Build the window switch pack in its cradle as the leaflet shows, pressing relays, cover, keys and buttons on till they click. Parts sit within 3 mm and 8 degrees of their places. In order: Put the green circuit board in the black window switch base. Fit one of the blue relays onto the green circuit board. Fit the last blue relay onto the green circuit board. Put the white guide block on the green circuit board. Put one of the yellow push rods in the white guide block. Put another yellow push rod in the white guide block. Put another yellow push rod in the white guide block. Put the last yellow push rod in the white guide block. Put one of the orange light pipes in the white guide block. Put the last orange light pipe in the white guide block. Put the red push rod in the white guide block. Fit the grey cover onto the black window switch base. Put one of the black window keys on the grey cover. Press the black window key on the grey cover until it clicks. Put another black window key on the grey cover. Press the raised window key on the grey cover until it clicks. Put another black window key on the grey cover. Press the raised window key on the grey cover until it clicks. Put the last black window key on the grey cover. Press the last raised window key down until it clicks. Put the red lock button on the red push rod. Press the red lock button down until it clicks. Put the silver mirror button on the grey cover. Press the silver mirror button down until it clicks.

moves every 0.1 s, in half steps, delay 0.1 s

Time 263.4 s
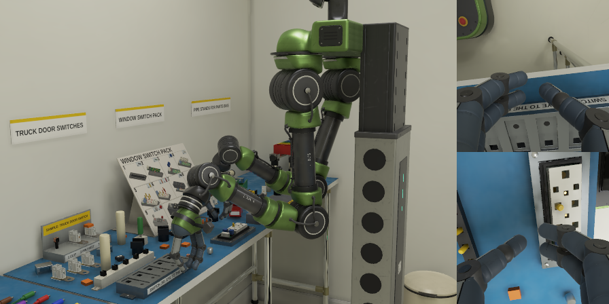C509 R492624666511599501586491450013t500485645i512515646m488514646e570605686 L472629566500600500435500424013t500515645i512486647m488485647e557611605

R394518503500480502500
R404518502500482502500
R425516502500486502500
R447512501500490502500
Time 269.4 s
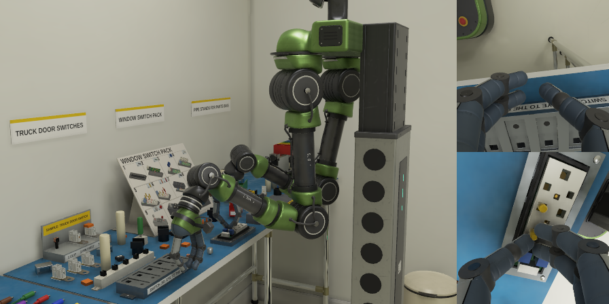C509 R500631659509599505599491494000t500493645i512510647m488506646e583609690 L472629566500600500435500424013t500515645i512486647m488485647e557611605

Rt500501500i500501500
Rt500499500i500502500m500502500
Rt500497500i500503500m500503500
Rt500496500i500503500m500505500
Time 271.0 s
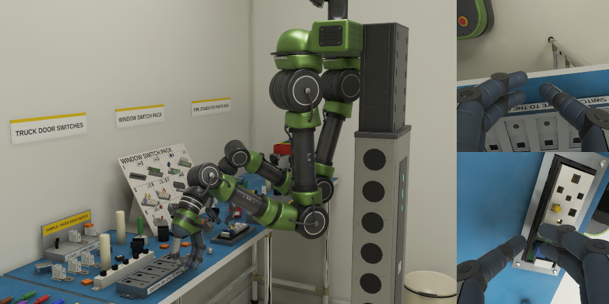C509 R493627661509599505599491488013t500484646i512515646m488514647e577607688 L472629566500600500435500424013t500515645i512486647m488485647e557611605

R413504534502544500500
R409506537500544502500
R406506539500542502500
R419506535500536502500
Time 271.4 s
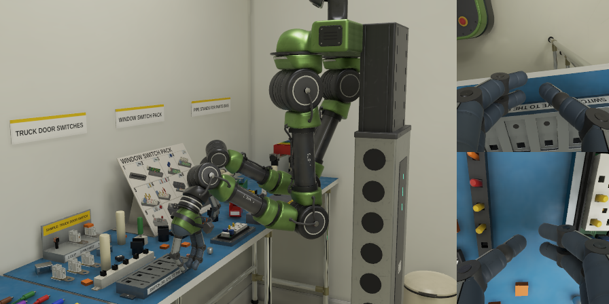C509 R478628667511599502592491463013t500484646i512515646m488514647e564603686 L472629566500600500435500424013t500515645i512486647m488485647e557611605

R437504528502528502500
R462502518502518502500
hold
hold
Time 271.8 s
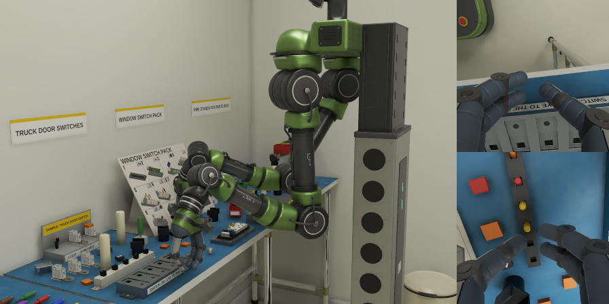C509 R466629672511599501584491446013t500484646i512515646m488514647e554597685 L472629566500600500435500424013t500515645i512486647m488485647e557611605

R502498500
R502498500500500500500
hold
hold
R502512500
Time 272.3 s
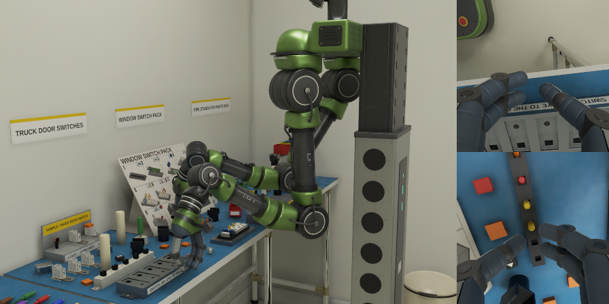C509 R465629672511599501583492445013t500484646i512515646m488514647e553597685 L472629566500600500435500424013t500515645i512486647m488485647e557611605

R502526500500502500500
R502534500
R502532500
R504522501
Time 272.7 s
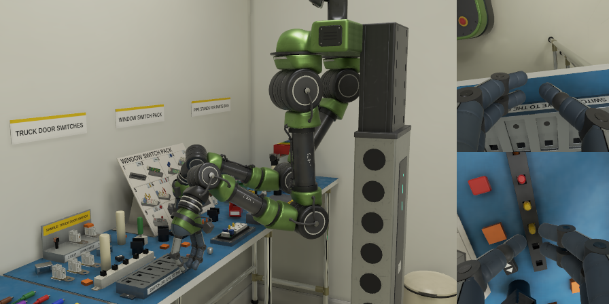C509 R465633672511599501583491444013t500484646i512515646m488514647e554597685 L472629566500600500435500424013t500515645i512486647m488485647e557611605

hold
hold
hold
hold
Rt500505500i500495500m500495500
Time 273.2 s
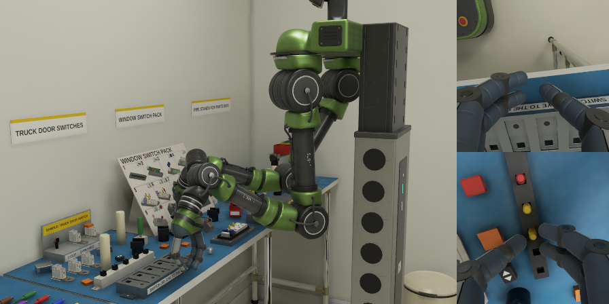C509 R465636672511599501583492444013t500484646i512515646m488514647e555598685 L472629566500600500435500424013t500515645i512486647m488485647e557611605

hold
Rt500506500m500495500
Rt500506500i500495500m500494500
Rt500506500i500495500m500495500
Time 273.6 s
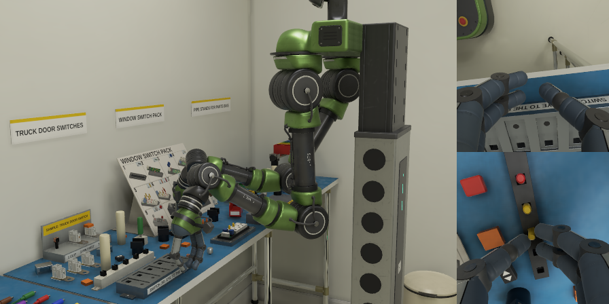C509 R465636672511599501583491444003t500490646i512510647m488509647e555598685 L472629566500600500435500424013t500515645i512486647m488485647e557611605

Rt500502499i500499499m500499499
Rt500503498i500496498m500499499
hold
R502490500t500505498i500494498m500497499
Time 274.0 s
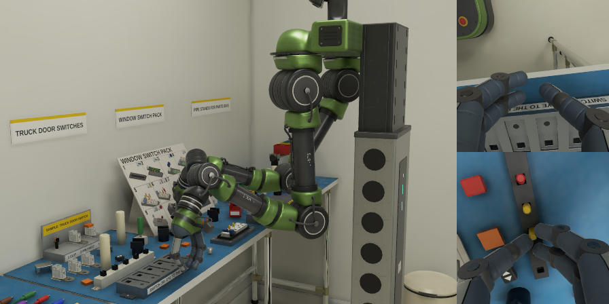C509 R465636672511599501583491444000t500492645i512510647m488506646e555598685 L472629566500600500435500424013t500515645i512486647m488485647e557611605

R504474501
R516462499
R536460494500496500500
R559462488500490500500
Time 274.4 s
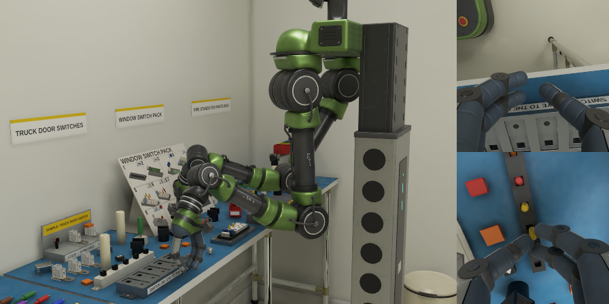C509 R466631672511599501583492444000t500493645i512510647m488504645e554598685 L472629566500600500435500424013t500515645i512486647m488485647e557611605

R580462483498484500500
R597462480498480500500
R607464477500478500500
R611470476500478500500
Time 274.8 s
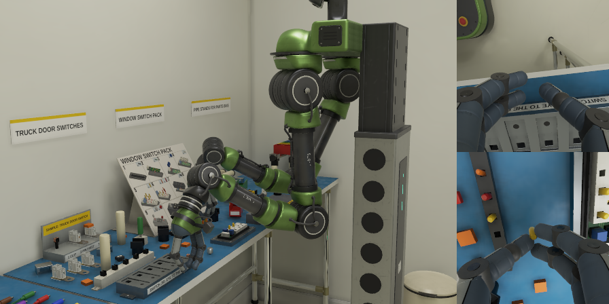C509 R480625669510599501588492453000t500493645i512510647m488504645e563602686 L472629566500600500435500424013t500515645i512486647m488485647e557611605

R614478474500480500500
R607492477500482498500
R597510480500482498500
R573526486500486498500
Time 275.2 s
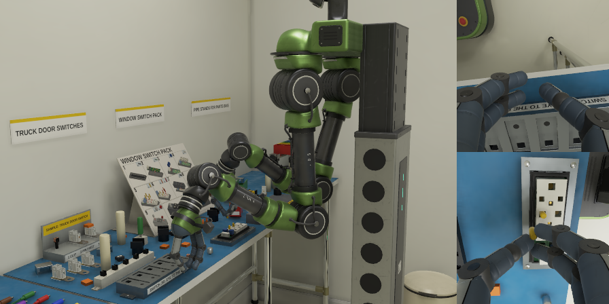C509 R500621665509600503593492464000t500493645i512510647m488504645e577607688 L472629566500600500435500424013t500515645i512486647m488485647e557611605

R546534492
R523528496
R511516498
hold
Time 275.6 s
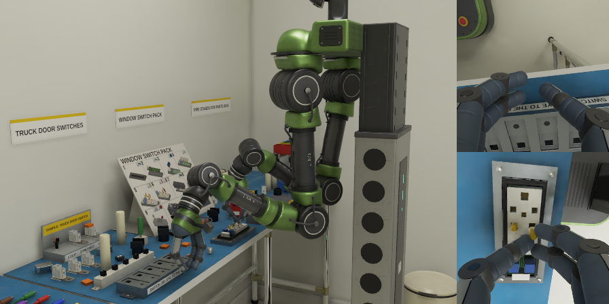C509 R508627663510599503595492469000t500493645i512510647m488504645e586610691 L472629566500600500435500424013t500515645i512486647m488485647e557611605

hold
R502500500
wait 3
R502502500
R500504500t500503499i500493497
R502508500
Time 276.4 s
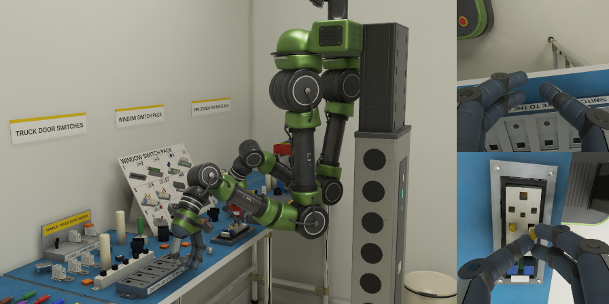C509 R508627663510599503595492469000t500493645i512510647m488504645e587610691 L472629566500600500435500424013t500515645i512486647m488485647e557611605

R502508500
R502510500
R502510500
R502510500
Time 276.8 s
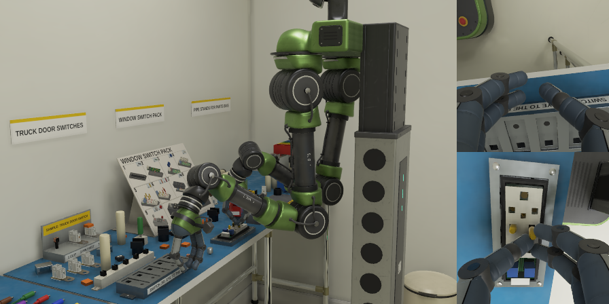C509 R507629663510599503595491469000t500492645i512510647m488504645e587610691 L472629566500600500435500424013t500515645i512486647m488485647e557611605

R502510502
hold
hold
R504500501
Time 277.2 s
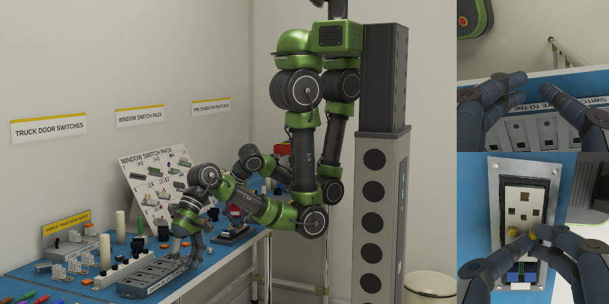C509 R507631663510599503595491469000t500492646i512510646m488504645e588610692 L472629566500600500435500424013t500515645i512486647m488485647e557611605

hold
hold
hold
Rt500503499i500495499
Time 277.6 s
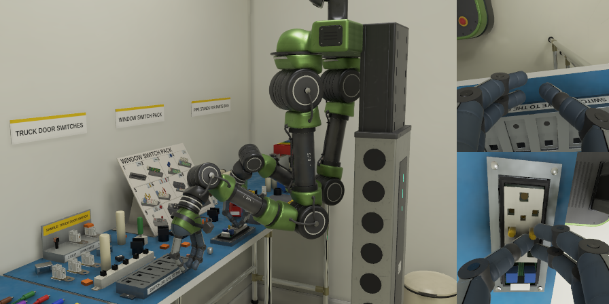C509 R508631663510599503595492469000t500492646i512510646m488504645e588610692 L472629566500600500435500424013t500515645i512486647m488485647e557611605

Rt500501500i500498500
Rt500499500i500501500m500501500
Rt500498500i500502499m500503500
Rt500496500i500503499m500504500
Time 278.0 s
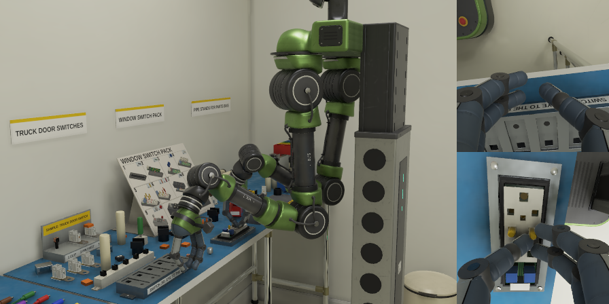C509 R508631663510599503595492469000t500492646i512511647m488504645e588610692 L472629566500600500435500424013t500515645i512486647m488485647e557611605

Rt500495500i500504499m500505500
Rt500492500i500505500m500507501
Ri500502500m500506501
Rt500494500m500505501
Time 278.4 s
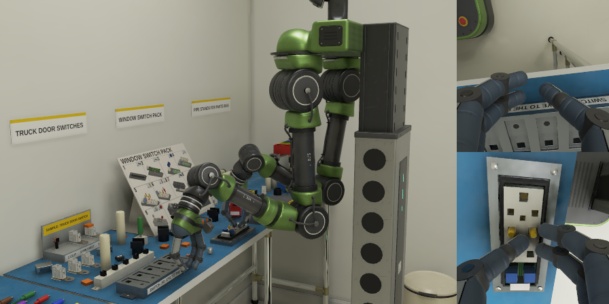C509 R508631663510599503595492469007t500487645i512515646m488509645e588610692 L472629566500600500435500424013t500515645i512486647m488485647e557611605

Ri500499500
R502496500
R500484502
R493468503t500500501
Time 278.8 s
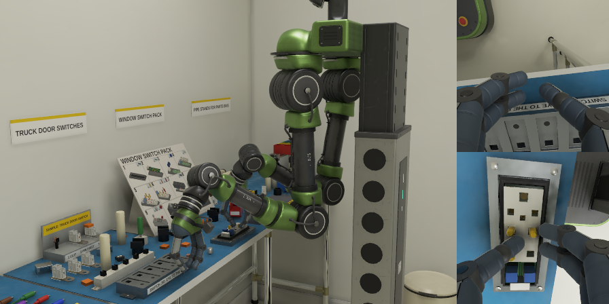C509 R508631663510599503595492469015t500482645i512515646m488514646e588610692 L472629566500600500435500424013t500515645i512486647m488485647e557611605

R471460513t500502500
R445462523
R419478533t500502500
R402494540500502500500
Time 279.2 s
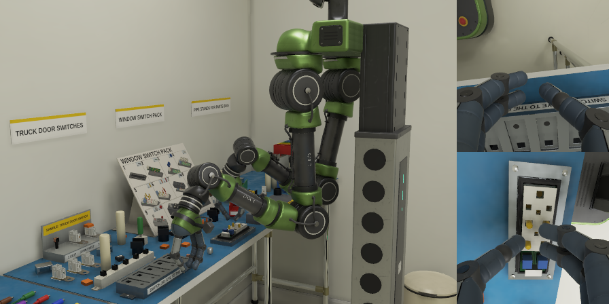C509 R501624665510599503595491469014t500483645i512515646m488514646e583609690 L472629566500600500435500424013t500515645i512486647m488485647e557611605

R395508543
R393514545
R399518544
R408520539
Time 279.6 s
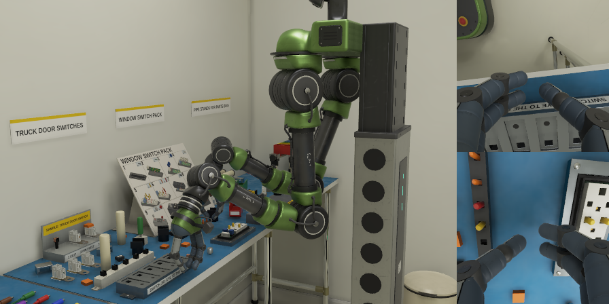C509 R482626673511599503594491468013t500484646i512515646m488514646e569605689 L472629566500600500435500424013t500515645i512486647m488485647e557611605

R428516530
R450512522
R474506512
hold
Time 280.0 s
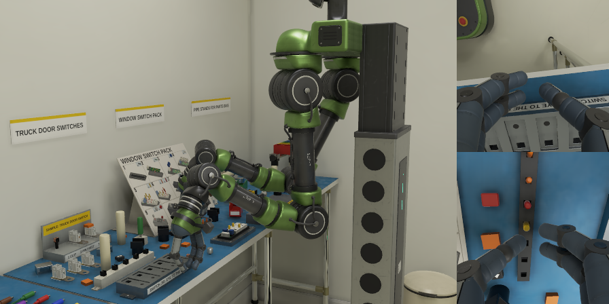C509 R469629678511599503594491468013t500484646i512515646m488514646e560601689 L472629566500600500435500424013t500515645i512486647m488485647e557611605

hold
hold
hold
R502498500
R502506500
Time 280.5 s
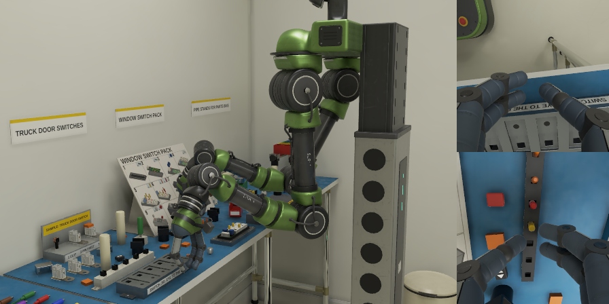C509 R469629679510599503594491468013t500484646i512515646m488514646e559601689 L472629566500600500435500424013t500515645i512486647m488485647e557611605

R502518500
R502530500
R502532500
R502526500
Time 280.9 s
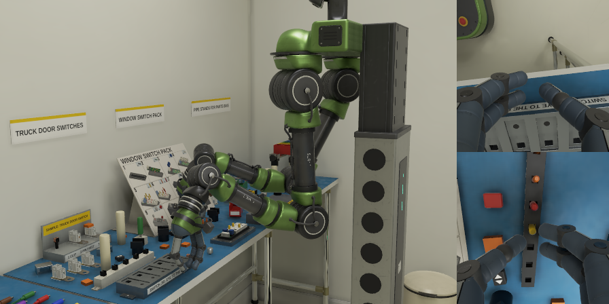C509 R469632678510599503594491468013t500484646i512515646m488514646e560601689 L472629566500600500435500424013t500515645i512486647m488485647e557611605

hold
hold
hold
Rt500505500i500497500m500496500
Ri500496500
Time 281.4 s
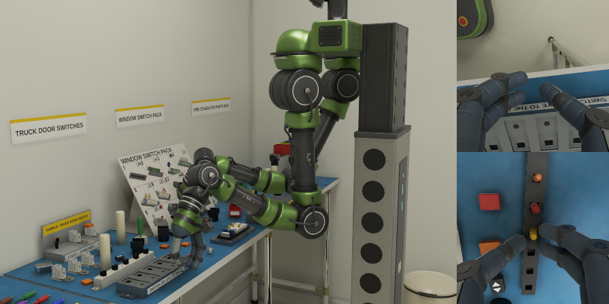C509 R469636678510599503594491468013t500484646i512515646m488514646e561601690 L472629566500600500435500424013t500515645i512486647m488485647e557611605

Rt500505500i500496500m500495500
Rt500505500i500496500m500495500
Rt500505500i500496500m500495500
Rt500505500i500496500m500495500
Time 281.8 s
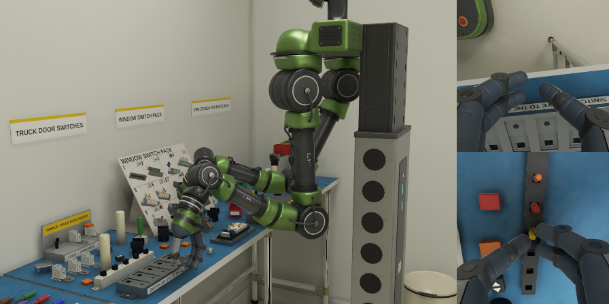C509 R469635678510599503594491468003t500490646i512511646m488509647e561602690 L472629566500600500435500424013t500515645i512486647m488485647e557611605

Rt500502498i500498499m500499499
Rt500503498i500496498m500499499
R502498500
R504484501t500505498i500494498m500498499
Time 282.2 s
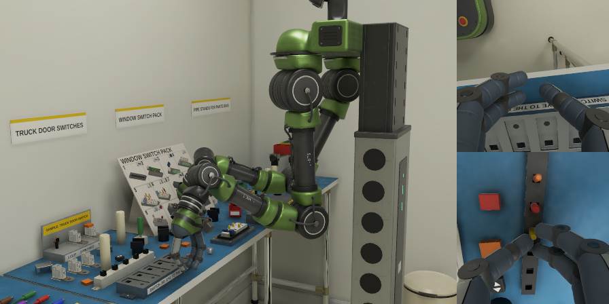C509 R469635678510599503594491468000t500492646i512511647m488506646e561601690 L472629566500600500435500424013t500515645i512486647m488485647e557611605

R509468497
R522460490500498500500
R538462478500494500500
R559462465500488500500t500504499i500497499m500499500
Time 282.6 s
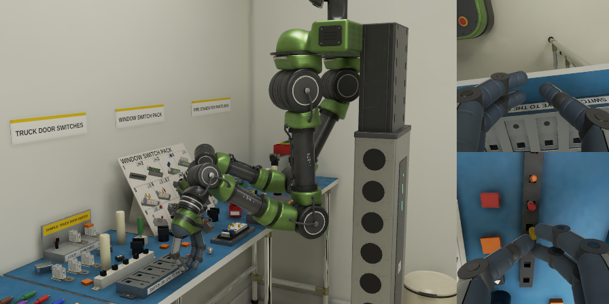C509 R470631678510599503594491468000t500494645i512509646m488504645e561601689 L472629566500600500435500424013t500515645i512486647m488485647e557611605

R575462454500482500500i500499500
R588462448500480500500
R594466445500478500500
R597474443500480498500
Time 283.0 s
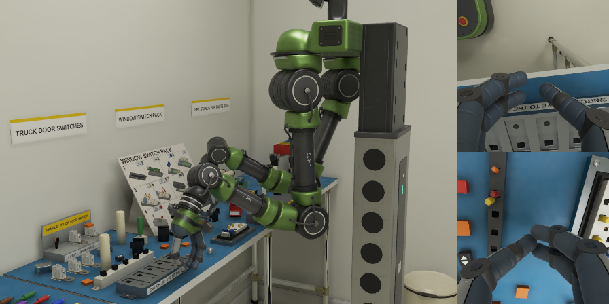C509 R481625670509600504597492477000t500496644i512506646m488505646e568604688 L472629566500600500435500424013t500515645i512486647m488485647e557611605

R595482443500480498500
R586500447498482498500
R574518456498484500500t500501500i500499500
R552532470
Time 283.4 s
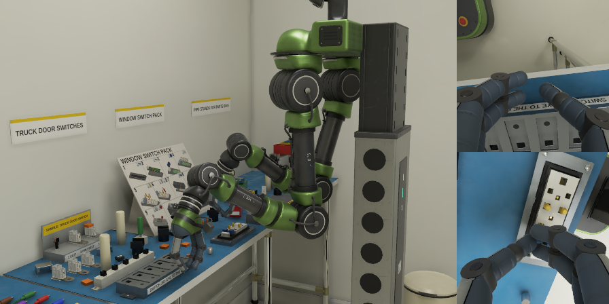C509 R498621660509599505599492489000t500496644i512506646m488505646e578607688 L472629566500600500435500424013t500515645i512486647m488485647e557611605

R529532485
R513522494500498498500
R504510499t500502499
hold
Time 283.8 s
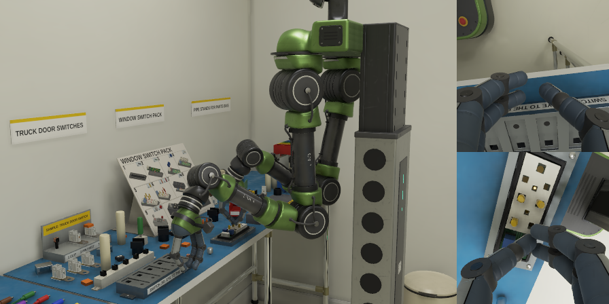C509 R504626656508599505599492494000t500495645i512506646m488505646e584609689 L472629566500600500435500424013t500515645i512486647m488485647e557611605

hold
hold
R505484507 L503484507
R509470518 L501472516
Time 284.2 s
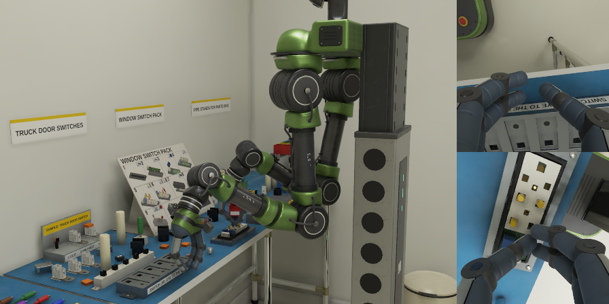C509 R504627656509599506599491494000t500495645i512506646m488505646e584609689 L472629566500600500435500424013t500515645i512486647m488485647e557611605

R515468533500504502500t500497500i500503500m500502500 L500470535
R520478548500508502500t500489501i500509501m500510501 L502480551500502500500
R526488561500520502500t500484501i500513501m500514501 L503490567500514498500
R530492572502532500500m500513501 L503494578501526496500
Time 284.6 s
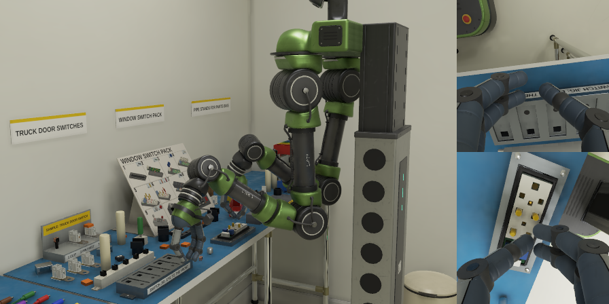C509 R507622662508600505599492491004t500490645i512511646m488510646e585609691 L472625572500600500434500425013t500515645i512486647m488485647e556611604

R538494589502540502500i500507500 L502498596501532496500
R543494607502542502500 L502500612500532498500
R549496620502542502500 L502502624500532498500
R550496622502542502500 L501502628500530498500
